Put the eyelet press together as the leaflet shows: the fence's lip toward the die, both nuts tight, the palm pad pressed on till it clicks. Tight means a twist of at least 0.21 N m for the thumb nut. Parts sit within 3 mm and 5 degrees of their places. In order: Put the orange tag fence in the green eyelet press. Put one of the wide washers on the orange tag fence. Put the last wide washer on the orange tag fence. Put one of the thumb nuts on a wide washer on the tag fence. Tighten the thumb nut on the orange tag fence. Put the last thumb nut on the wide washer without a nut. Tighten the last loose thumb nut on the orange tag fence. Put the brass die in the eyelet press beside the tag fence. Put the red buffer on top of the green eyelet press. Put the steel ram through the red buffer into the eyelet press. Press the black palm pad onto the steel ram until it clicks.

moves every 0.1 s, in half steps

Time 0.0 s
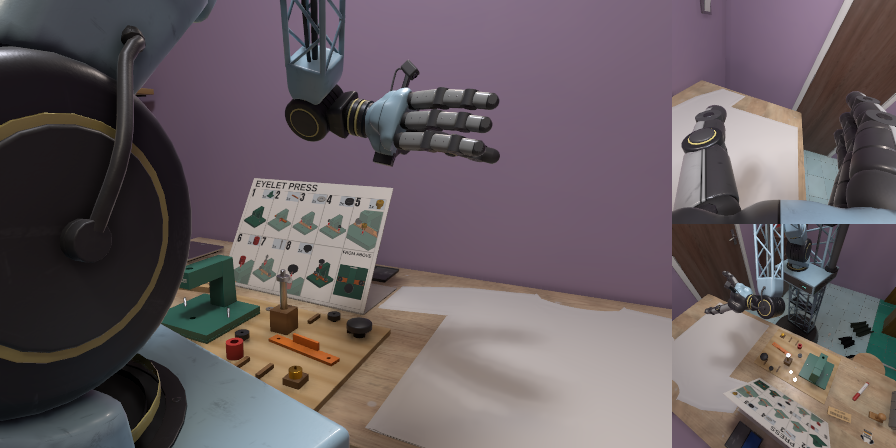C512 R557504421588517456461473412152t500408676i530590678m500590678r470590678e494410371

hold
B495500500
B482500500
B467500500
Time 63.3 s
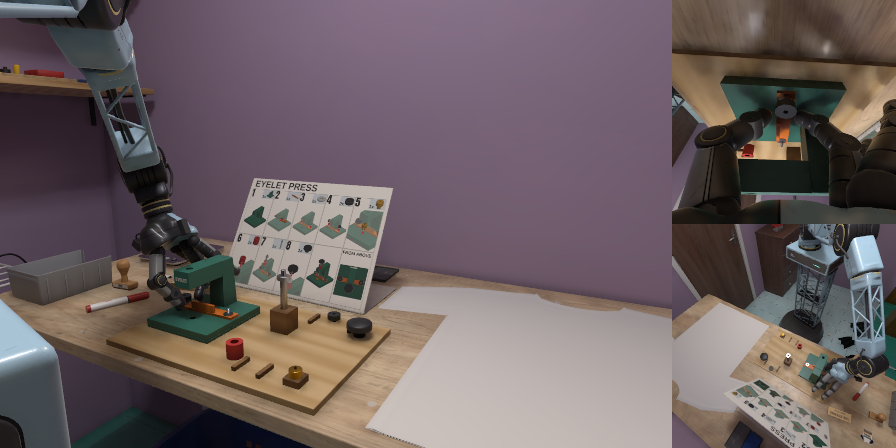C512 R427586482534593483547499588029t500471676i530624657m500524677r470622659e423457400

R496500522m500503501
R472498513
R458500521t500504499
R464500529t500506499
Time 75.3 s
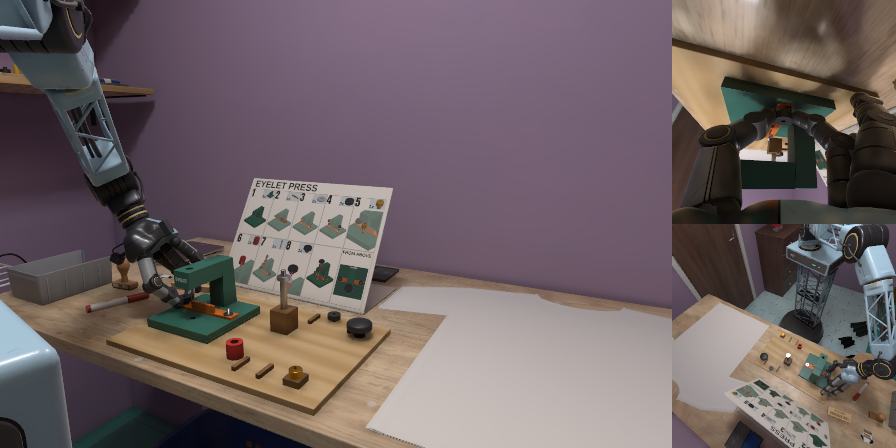C512 R422586483551585486527499596019t500477675i530595677m500520677r470607671e411465398

R504500501498534499500
R502500501500534500500
R503500499500534500500
R503500499500532500500
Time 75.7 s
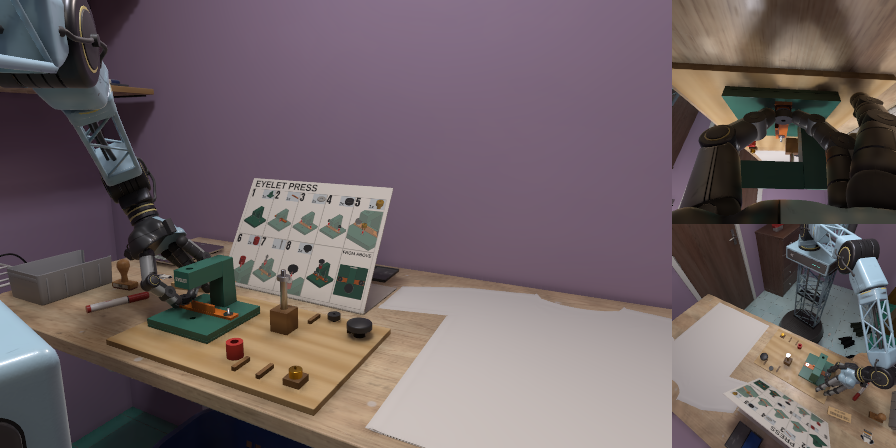C512 R423587483546585474550499587019t500477675i530595677m500519677r470607671e414475401

R503498499500528500500
R501500498500522500500
R501500498498514499500
hold
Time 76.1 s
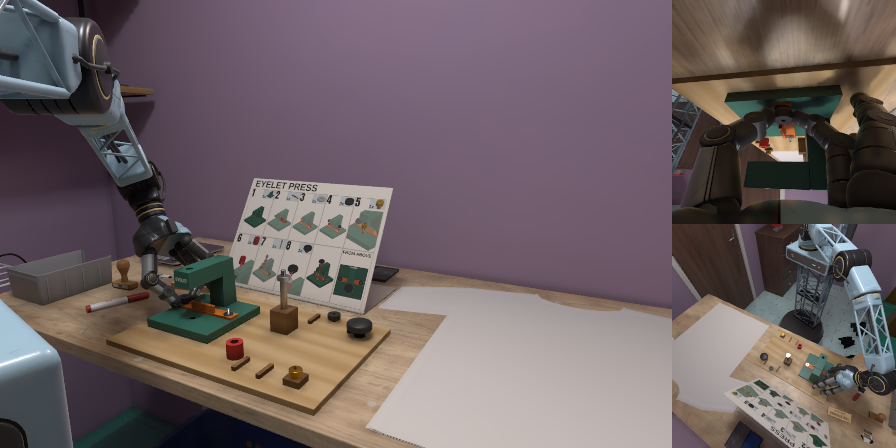C512 R423586483542585467562499578019t500477675i530595677m500519677r470607671e416483402

hold
hold
R501498498500500500500
hold
hold
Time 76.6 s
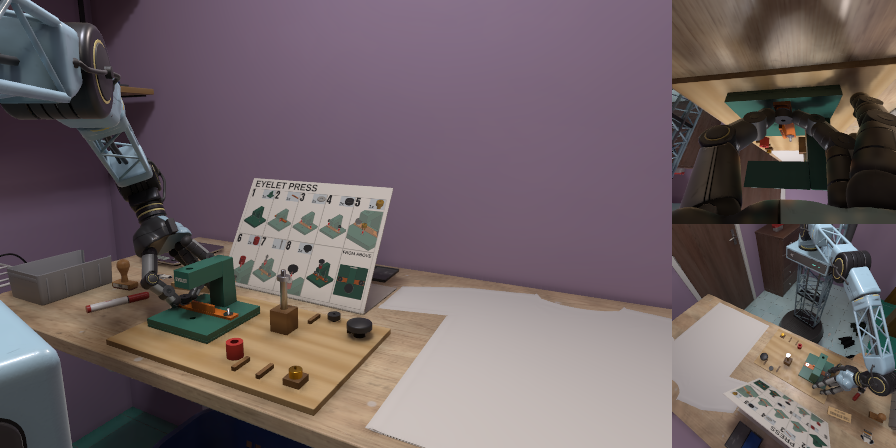C512 R423587484542585467562499578019t500477675i530595677m500519677r470607671e416483402

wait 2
R501500498t500514495m500477491
Rt500502499m500496499
Rt500499500m500500501
Rm500501500
Rt500499500
R500500500m500500499
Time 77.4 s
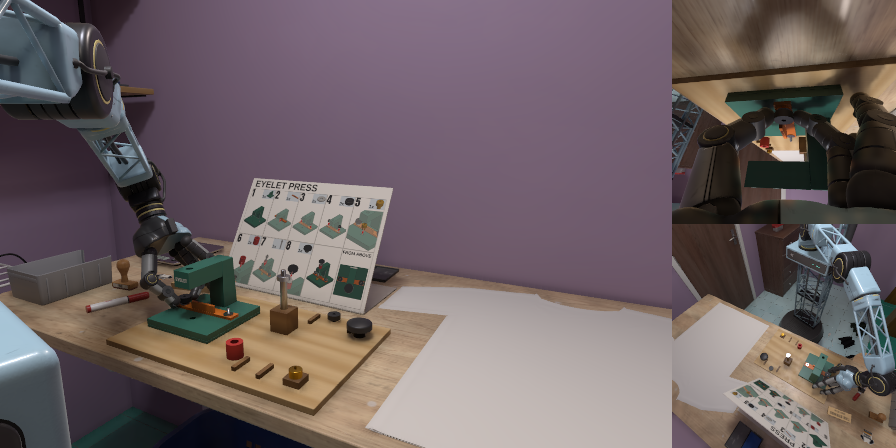C512 R423587483542585467563500578024t500475675i530595677m500522678r470607671e416483402

R500490500t500496500m500503499
R500476500t500491500i500513493m500509500r500508494
R502454501499498502500t500487500i500517491m500514500r500511492
R503438503500494506500i500517490r500509493
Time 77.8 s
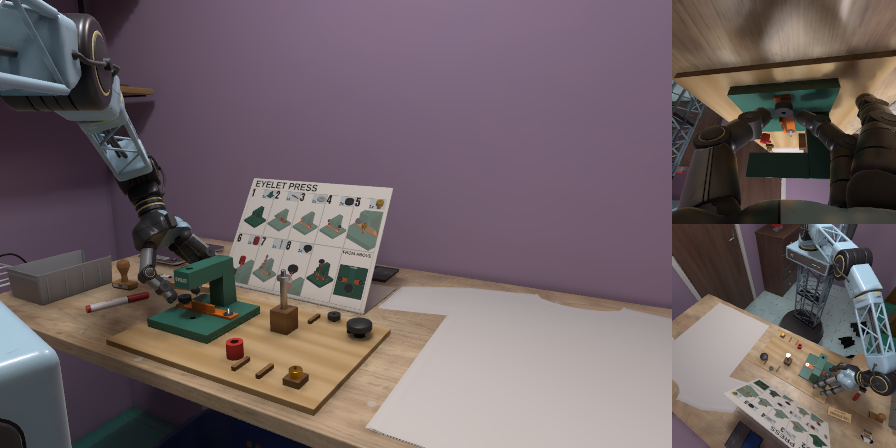C512 R423582484541585467562500578038t500468675i530605672m500530678r470611668e416479402

R511420511498486510500i500515489
R522410517496480516500i500512491r500506495
R540410525496468522500i500511491r500508493
R562422529498460529500r500507494
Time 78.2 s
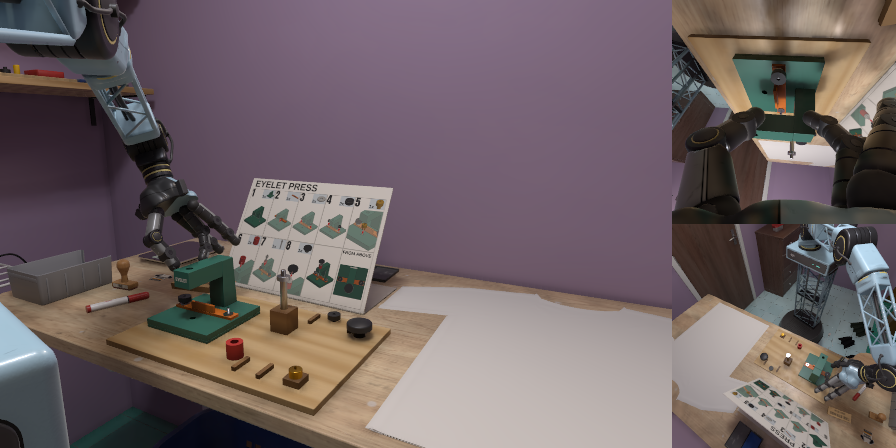C512 R427564487537589472549508587052t500461675i530622660m500537677r470620661e422462400

R585444525496454533500m500500501
R600470518498450533500i500504496
R610496507501450530500i500503497r500501499
R615510496503454527500
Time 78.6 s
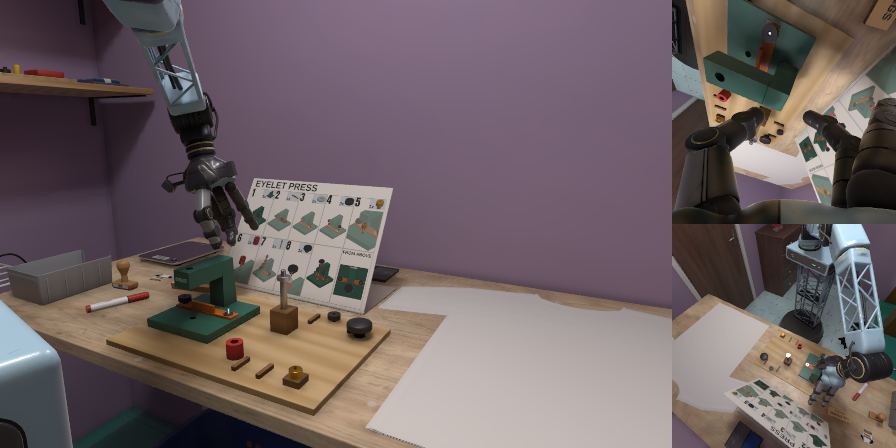C512 R447557491524595481512516598052t500461675i530620661m500537678r470624657e441447398

R614522485504456525500
R615530479505460521500i500503497
R610536473506462519500i500503497
R606540467506464517500
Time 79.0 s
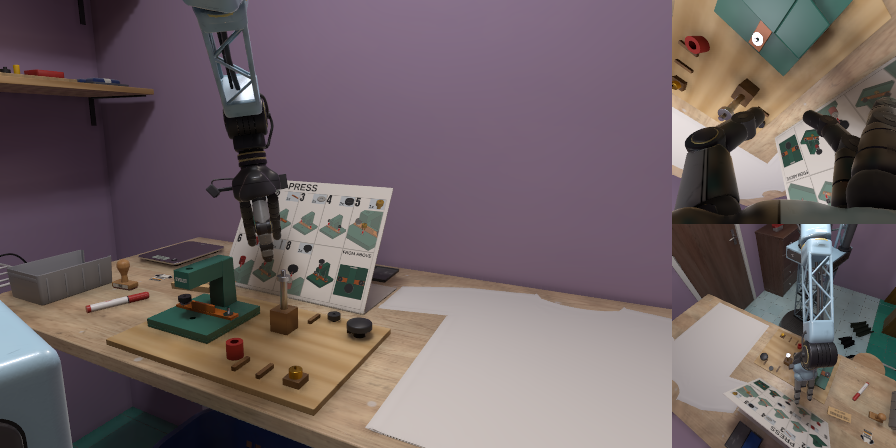C512 R470564487513599490479513597052t500461675i530618662m500537678r470624657e463439394

R603544464507468515500i500503497e607488470
R600548461508470514500i500503497
R594550460508472514500
R585552461507474511500
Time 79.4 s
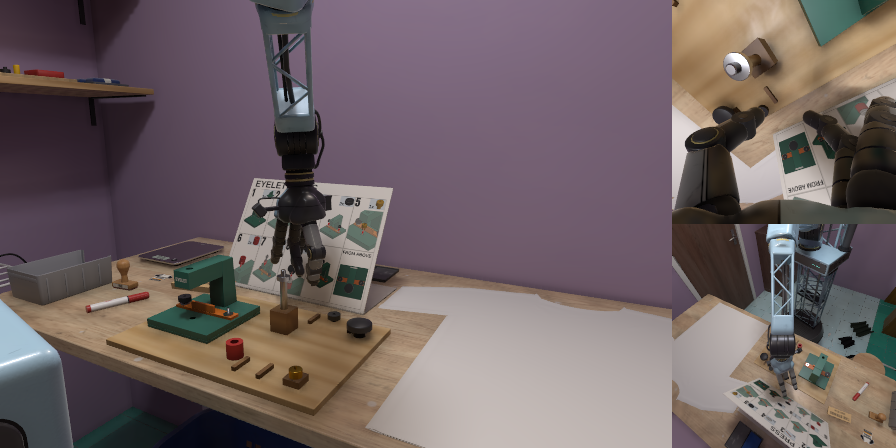C512 R491574480505600497456505589052t500461675i530616665m500537678r470624657e484438388

R568548468505478508500
R550542474504484506500i500506495
R530530483503492503500
R514522490
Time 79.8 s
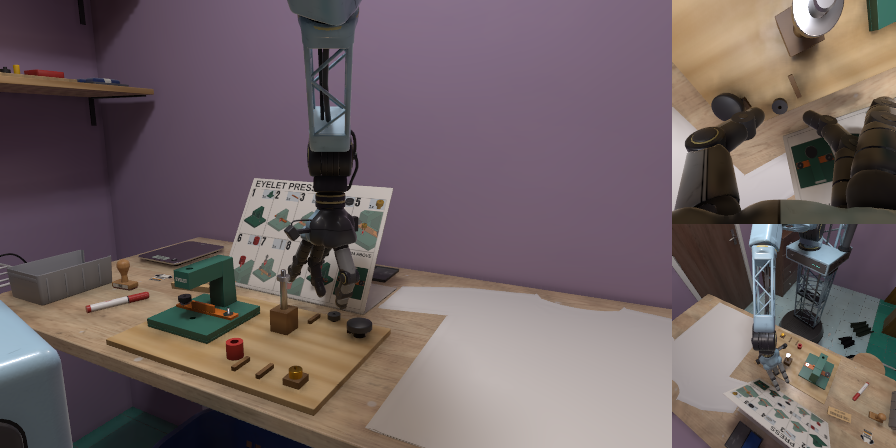C512 R502583474500600500445500583052t500461675i530617664m500537678r470624657e496442384

R506512496i500505496
R503504499500500500500i500505496
Ri500505496
Ri500504496
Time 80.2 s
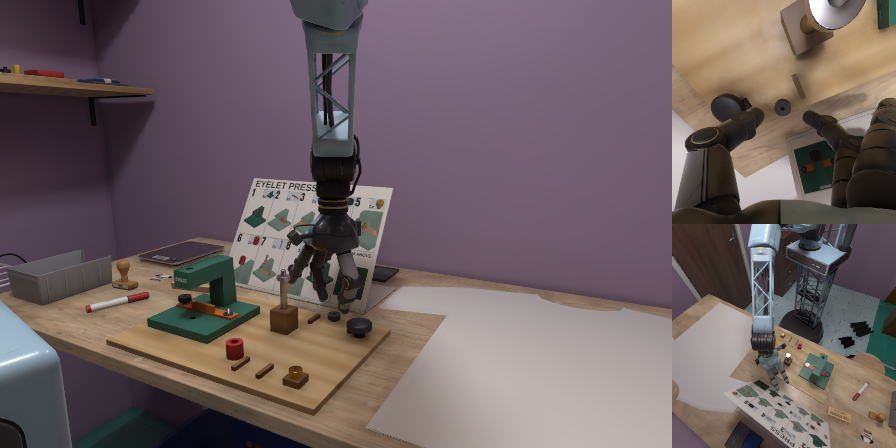C512 R503584474500600500445500583052t500461675i530622660m500537678r470624657e497442384

R500500500t500501501i500503497m500498500
R502506501t500504501m500494500
R502514501
R503524499500498500500t500505500m500494500
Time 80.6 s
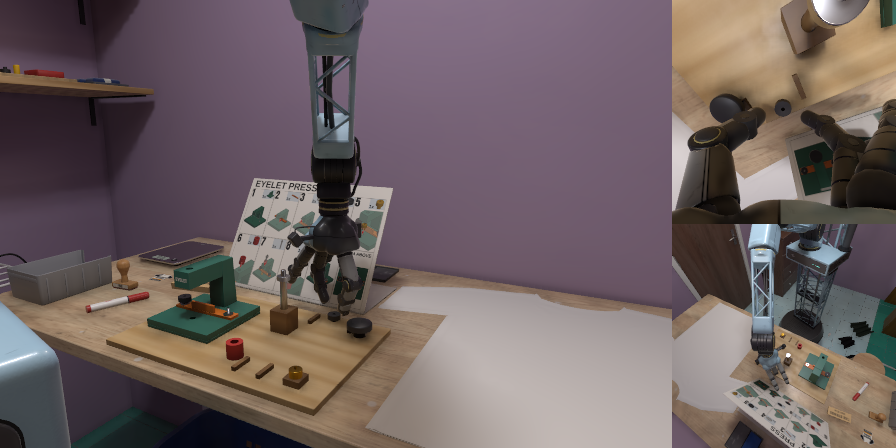C512 R503586474500600500445500583045t500464676i530624657m500532678r470624657e497444385

R503530499t500506500m500494500
R503528499t500506500m500494500
R500520500t500506500m500494500
Rt500506500m500494500
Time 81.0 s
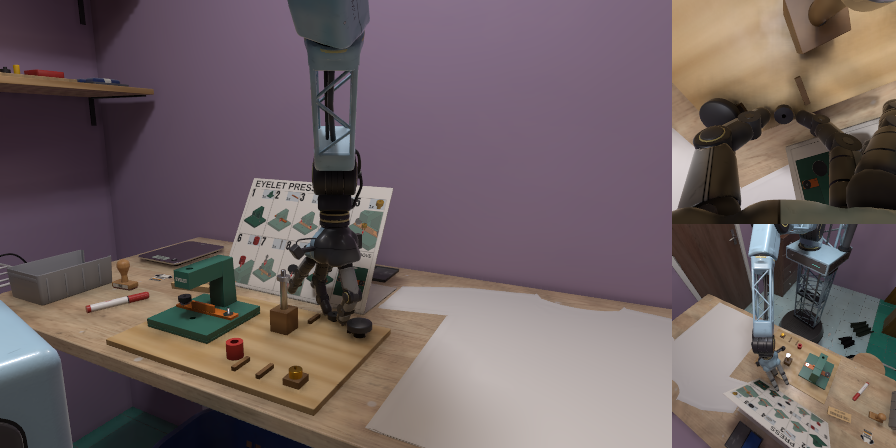C512 R504591474500600500444500583033t500470676i530624657m500526678r470624657e497448386

R500500500t500506500m500494500
Rt500506500m500494500
Rt500502500m500498500
Rt500504499i500499501m500494498r500499501
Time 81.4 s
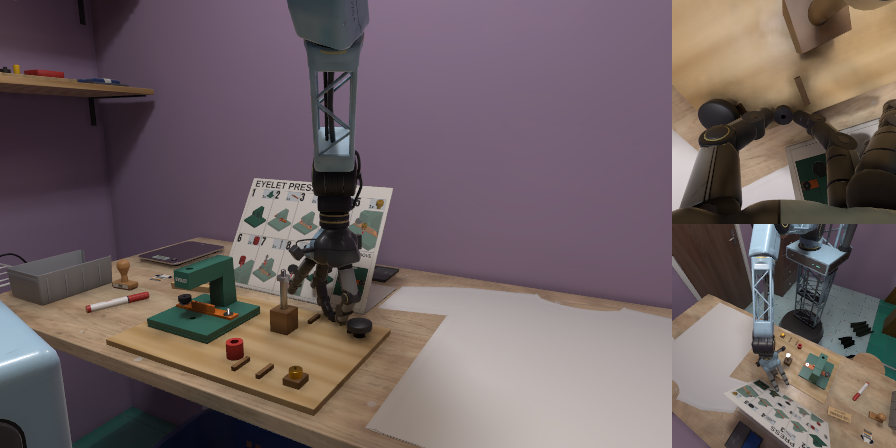C512 R504591474500600500444500583024t500474677i530624657m500522679r470624657e497448386

Rt500507497i500493506m500488495r500493506
Rt500510496m500484493
Ri500492506m500485494r500492506
Rt500510497i500492506m500485495r500492506
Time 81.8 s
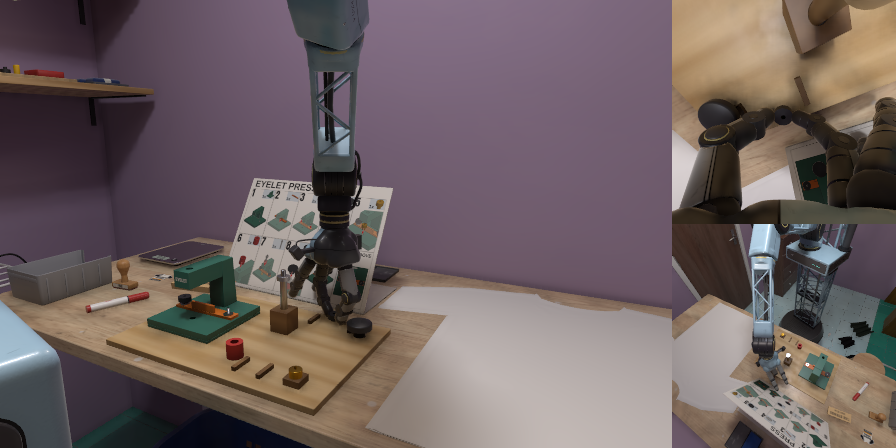C512 R504591474500600500444500583022t500475676i530618663m500520678r470618663e497448386

Ri500492506r500492506
R500498500i500492505r500492505
R500490500i500492505r500492505
R500480500500502500500i500492505m500484494r500492505
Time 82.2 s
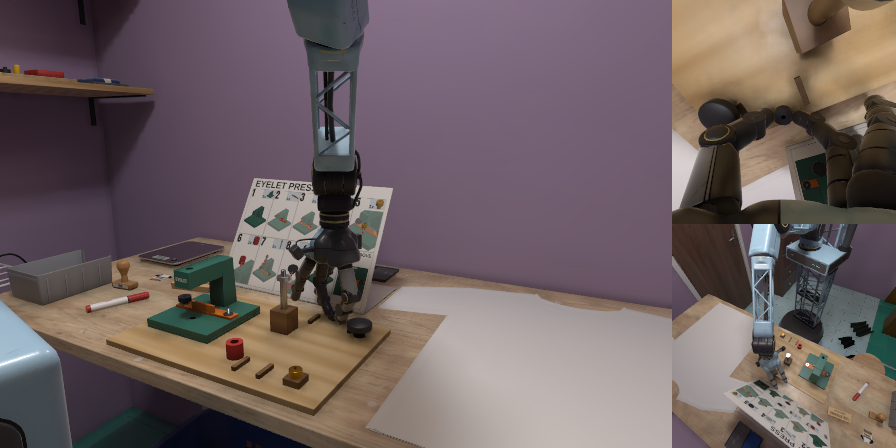C512 R504591474500600500444500583022t500476676i530608669m500521678r470608669e497447386

R492470504500508500500i500492505r500492505
R482462508500518500500i500492505r500492505
R466450517500526500500
R451438522500534500500
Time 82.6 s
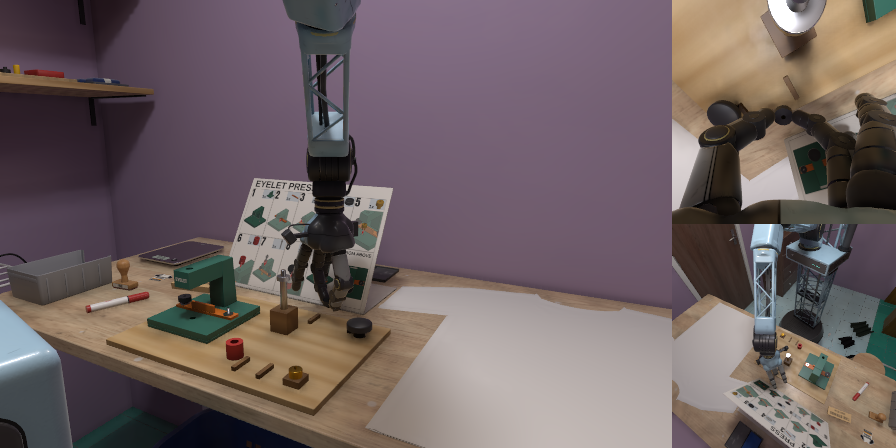C512 R500583476500600501454500589022t500475676i530599675m500521678r470599675e493442385

R431432523498542499500
R419432523497550501500
R408438517499556502500
R406448506500560500500
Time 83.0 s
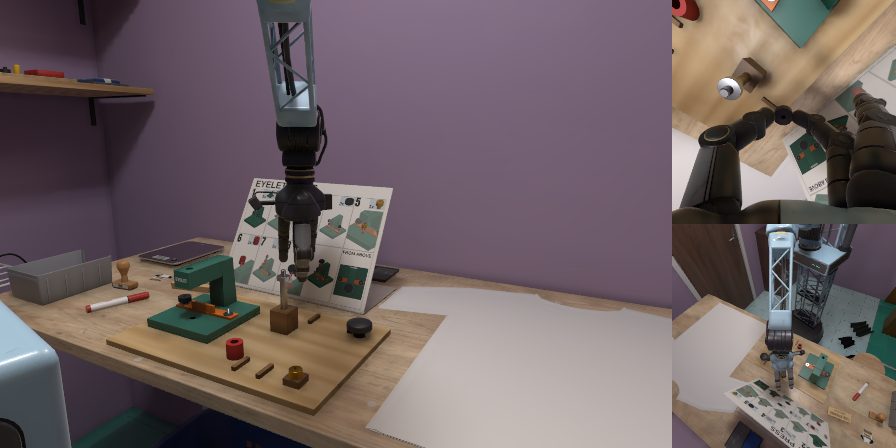C512 R484569480500600500488500599022t500475676i530598676m500521678r470598675e480433387

R405466490498562499500
R409482481498560499500
R416502469500560500500
R426516457500558500500
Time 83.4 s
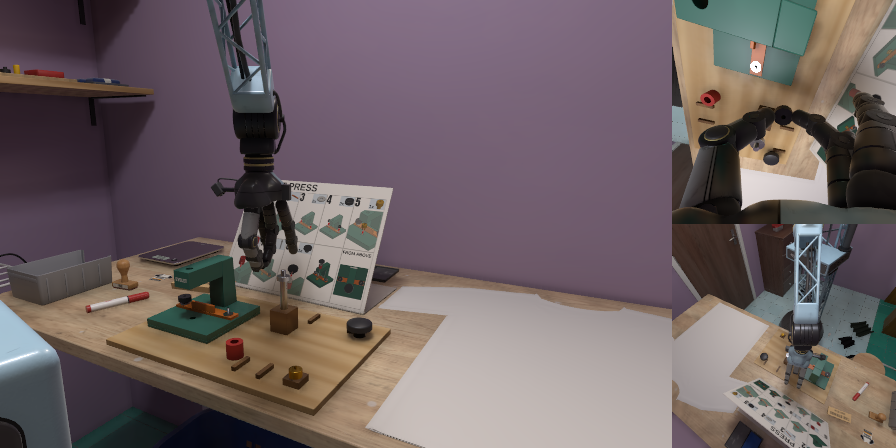C512 R465565477500600500533500594022t500475676i530598676m500521678r470598675e464424386

R441530452499552502500
R456536458499546502500
R472538466498536499500
R481534476498526499500
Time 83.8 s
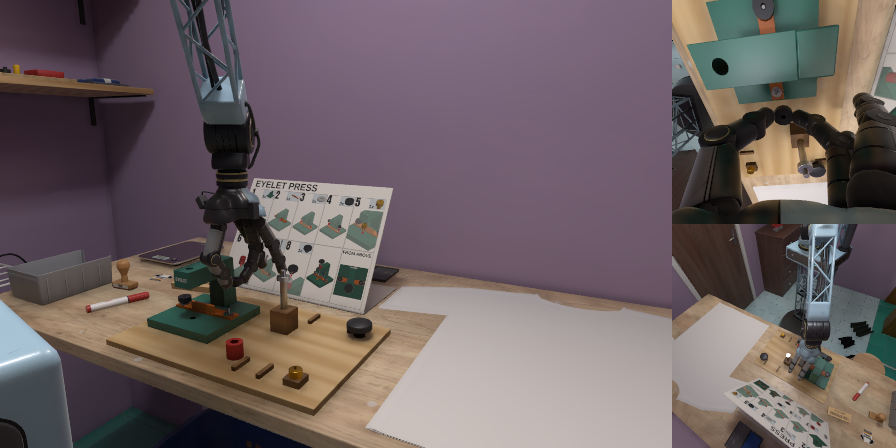C512 R454572468500600500563500578022t500475676i530598676m500521678r470598675e454422386

R492528486500514500500
R500522496
R503512499
R502504501500500500500
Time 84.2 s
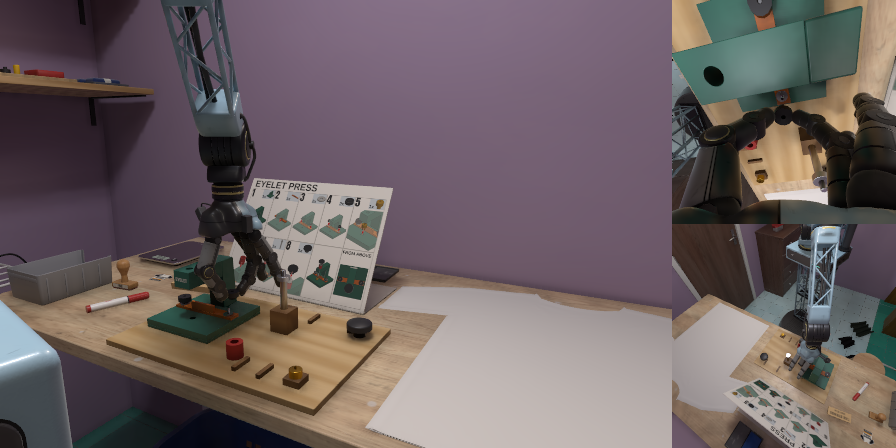C512 R453577467500600500568500573022t500475676i530598676m500521678r470598675e452424387

hold
hold
R500500500
R497502501
R496504500
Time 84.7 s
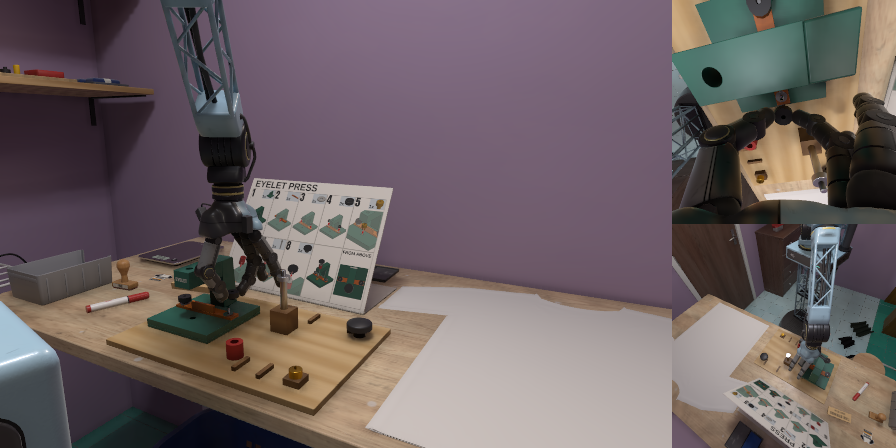C512 R453577467500600500568500573022t500475676i530598676m500521678r470598675e452424387

R495506502
R495508502
R495510502
R495510502
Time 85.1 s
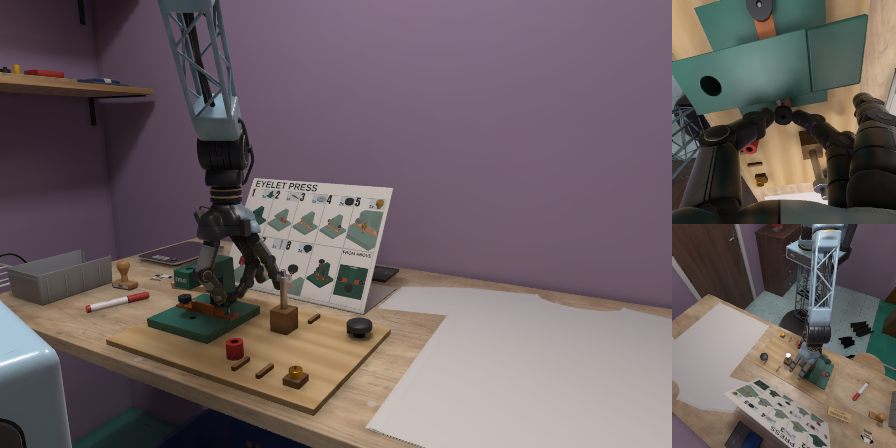C512 R452579467500600500568500573022t500475676i530598676m500521678r470598675e452426388

R495508502
R495508502
R495508502
R495510502
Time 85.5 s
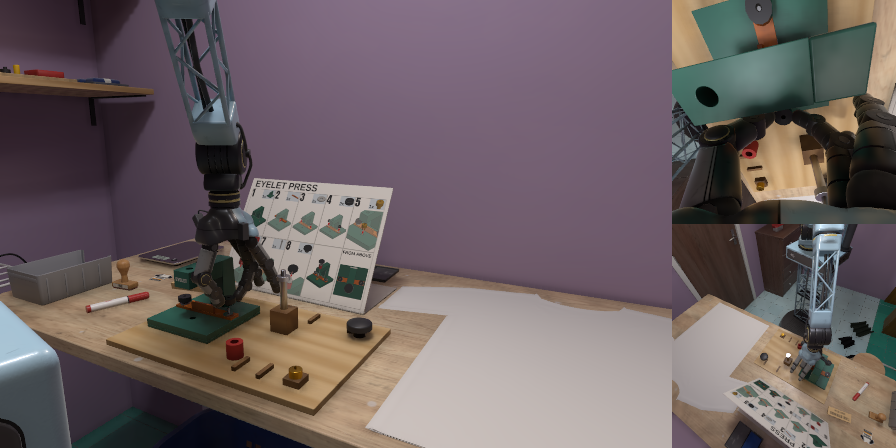C512 R451581468500600500568500573022t500475676i530598676m500521678r470598675e451427389

R497510501
R498510499
R500510500
R500512500
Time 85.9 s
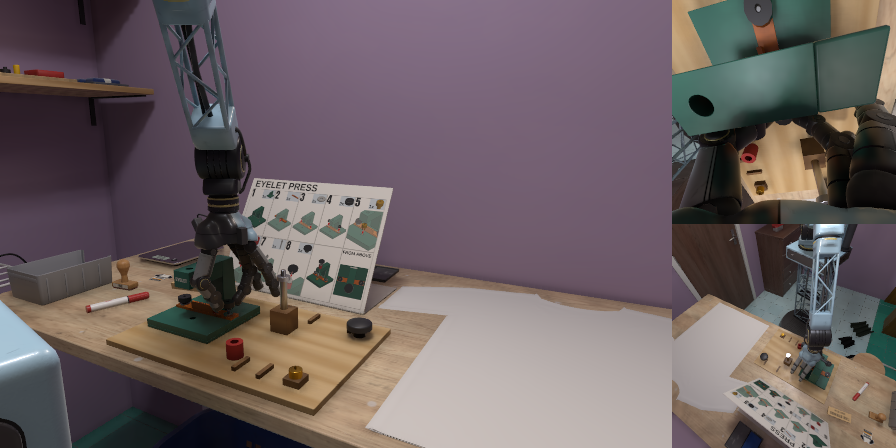C512 R450583468500600500568500573022t500475676i530598676m500521678r470598675e451429390

R500510500
R500506500
R500498500
hold
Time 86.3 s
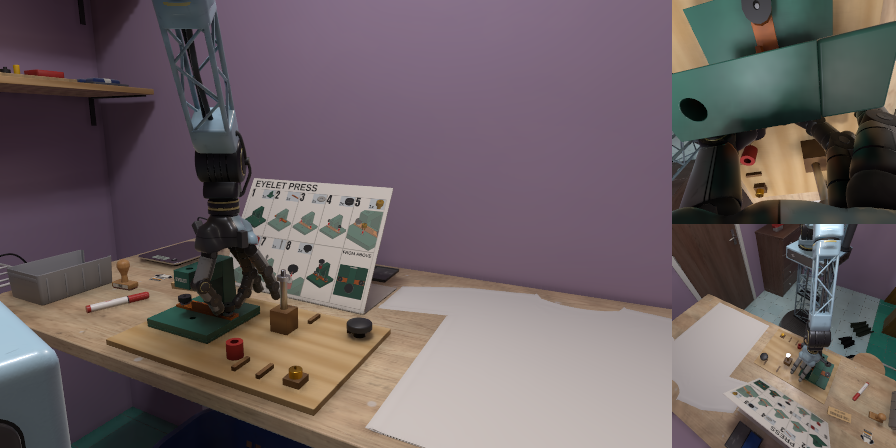C512 R451584468500600500568500573021t500475676i530598676m500520678r470598675e451430391

R500500500
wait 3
Rt500509497m500487496
Rt500504499m500495499
Rt500499500m500501500
hold
Rt500499500
Rt500499500m500501500
Rt500498500m500502500
Rt500496500m500503500
Rt500497500
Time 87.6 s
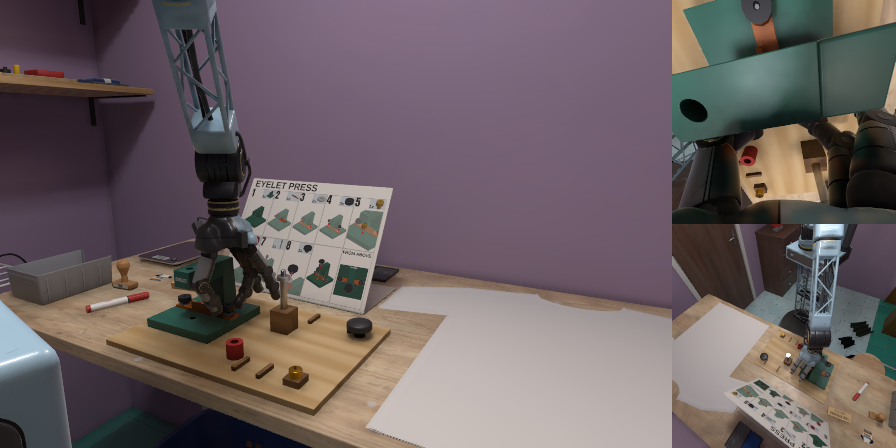C512 R450584468500600500568500573029t500471676i530598676m500524678r470598675e451430391

Rt500499500i500512493m500503500r500512493
Ri500515491r500515491
R500500500503498503500i500515490r500515490
R497502501505494508500i500513491r500513490
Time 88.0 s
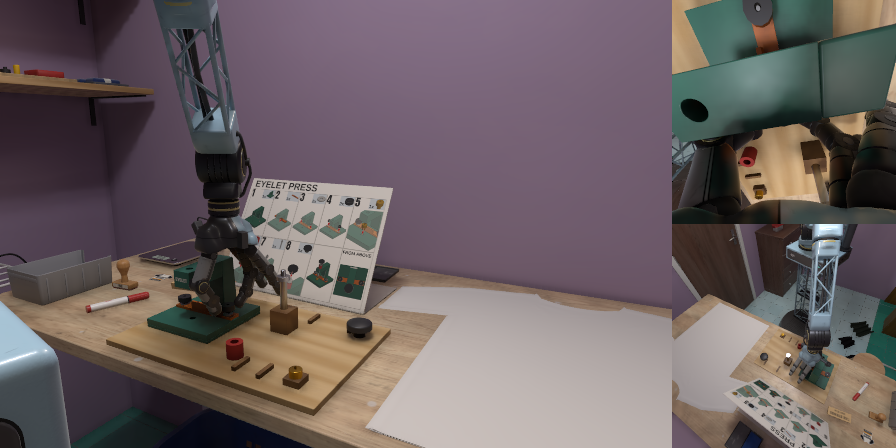C512 R450584468498600501567500574032t500471676i530612667m500526678r470612667e451430391

R496502500511488517500i500512491r500512490
R494504500517482523500i500510492r500510492
R493504502520480527500
R490506503522480527500i500503497
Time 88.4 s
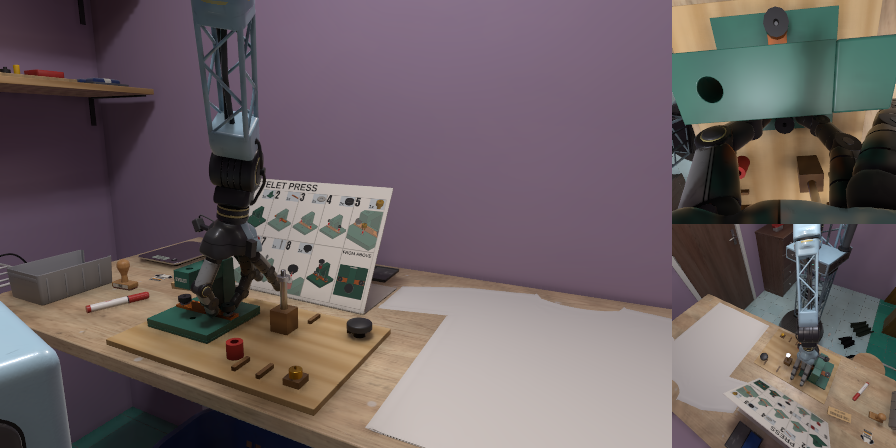C512 R448585469482598511557501582032t500471676i530623658m500526678r470624658e467429388

R492504504519484524500r500501499e601518482
R496502500513488518500
R496500500507494511500i500503497
hold
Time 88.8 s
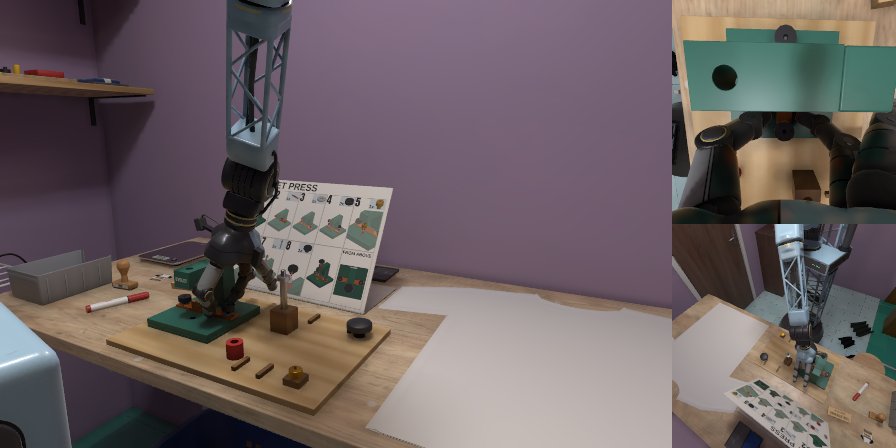C512 R447586470471594517550499586032t500471676i530621660m500526678r470624657e482432386

hold
hold
R492498482
R489496466
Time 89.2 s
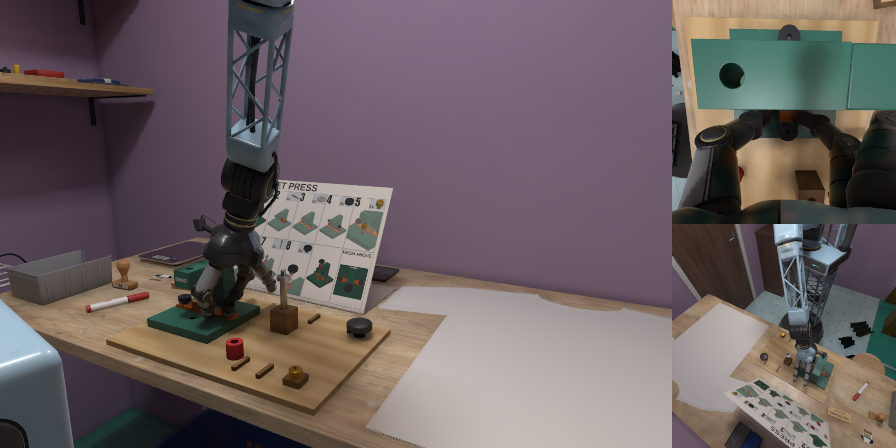C512 R446586467471594517551500586032t500471676i530622660m500527678r470624657e483432385

R509496471
R532498484
R543500477500500500500m500494498
R535500468m500491498
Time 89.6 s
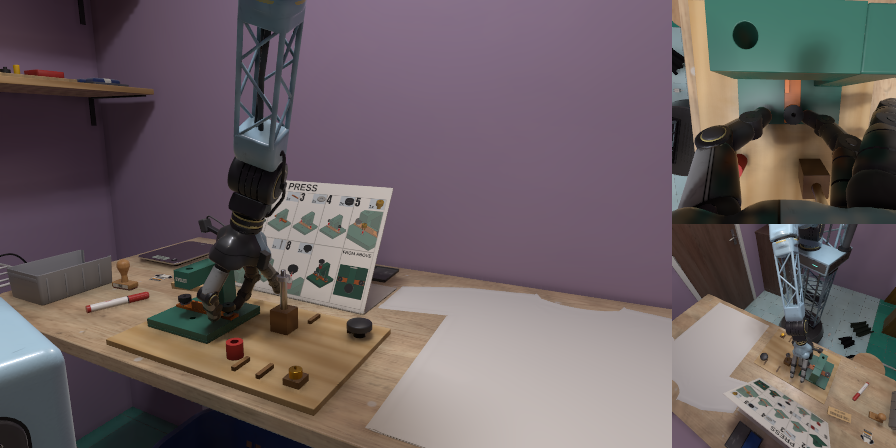C512 R451585463471594518550499586040t500471676i530622660m500534680r470624657e486429382

R526500488i500504496m500489498
R521500518m500488497
R521502536
R518500537i500503497m500499500
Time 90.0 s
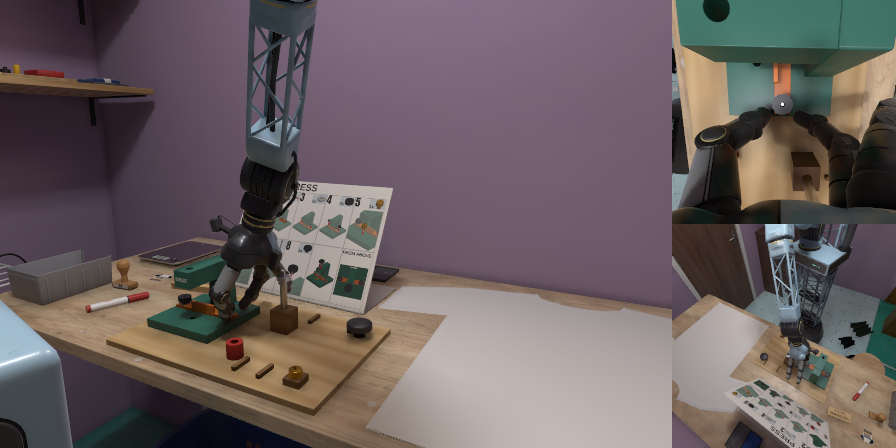C512 R456585467471594518550499586028t500471676i530622660m500522677r470624657e489431382

R495498524m500503501
R471498515m500504501
R459498523
R464500529t500504499i500503497
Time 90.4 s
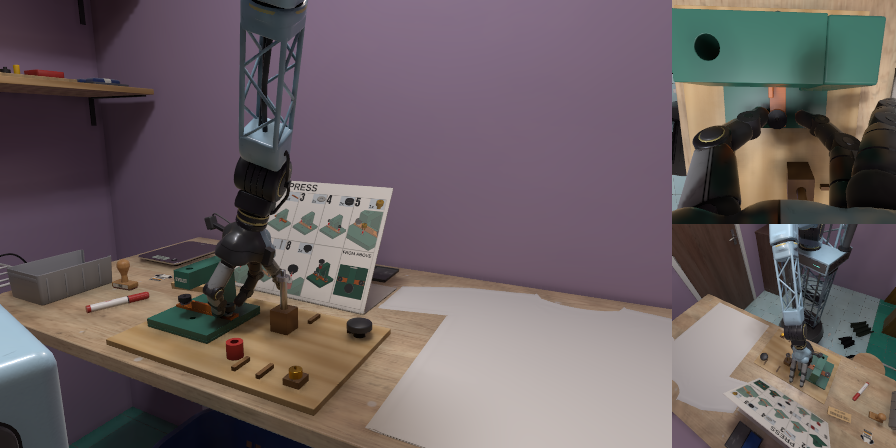C512 R451585471471594517550500587035t500467677i530621661m500526678r470624657e486433384

R473500509t500505498
R477498481t500506498
R480498463t500503499i500503497
R484498462t500501500
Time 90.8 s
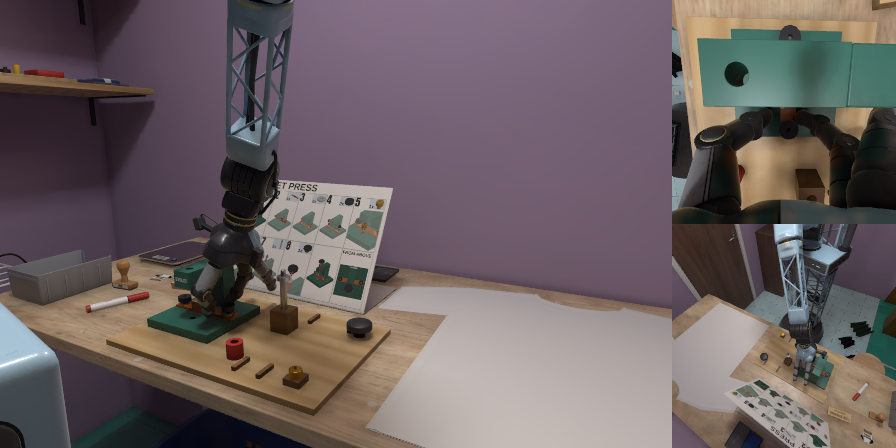C512 R446585467471594518551499586031t500472675i530619662m500527678r470624657e483431385

R507500475t500499500i500503497
R531500486t500499501i500503497
R541502477i500506494m500494499
R534502466m500491498
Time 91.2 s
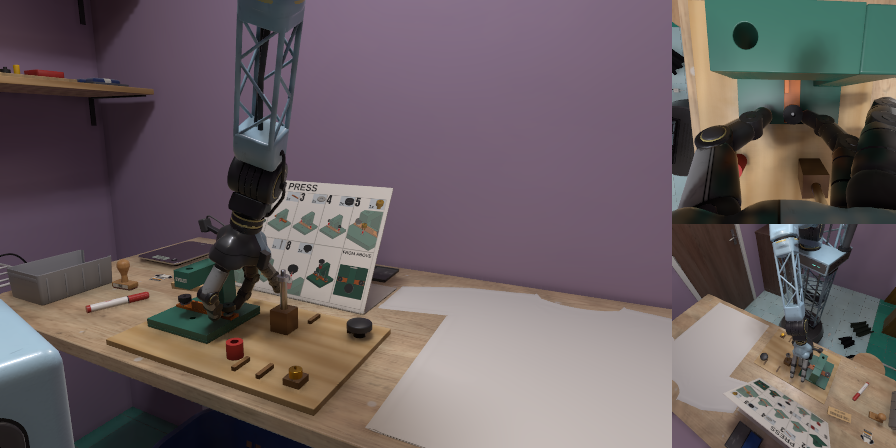C512 R451585463471594518550499586039t500471676i530618663m500533679r470624657e486429382

R525500486m500490498
R521500518m500489498
R520502537m500492498
R518500539m500499500
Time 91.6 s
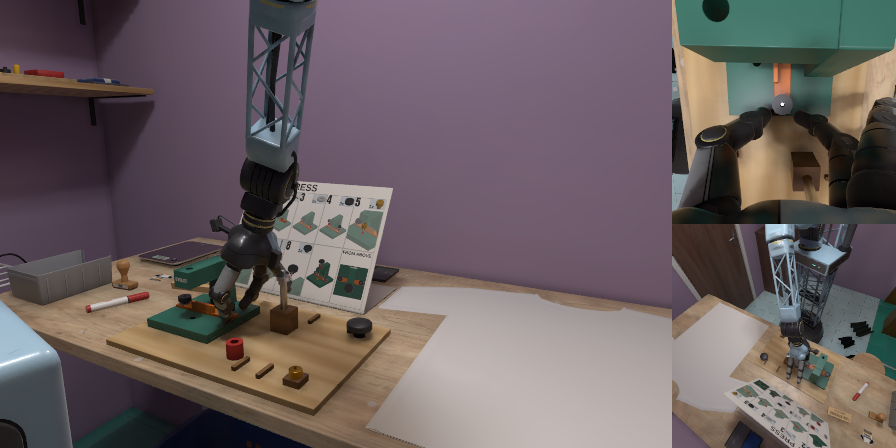C512 R456586467471594518550499586028t500471676i530619662m500523677r470624657e489431382

R495498524m500503501
R471498515m500504501
R459498523
R464500529t500504499
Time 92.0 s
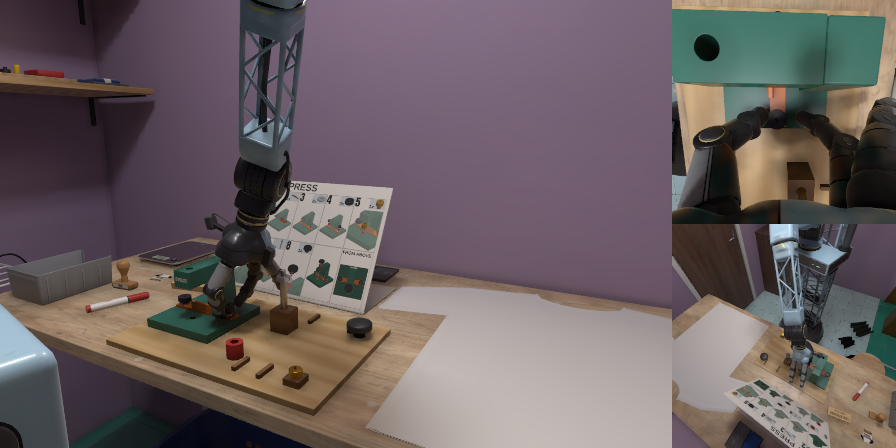C512 R450585471471594517550500587035t500467677i530619662m500526678r470624657e486433385

R473500509t500505498
R480498480t500506498
R480498463t500503499
R484498464t500501500
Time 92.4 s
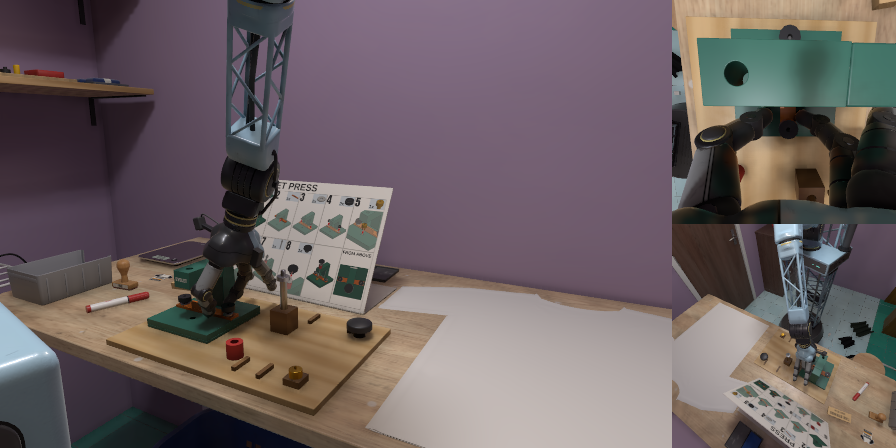C512 R446585467471594518551499586031t500472675i530619662m500527678r470624657e483431385

R505500474t500499501
R532500484
R541502475m500494498
R535502468m500491498
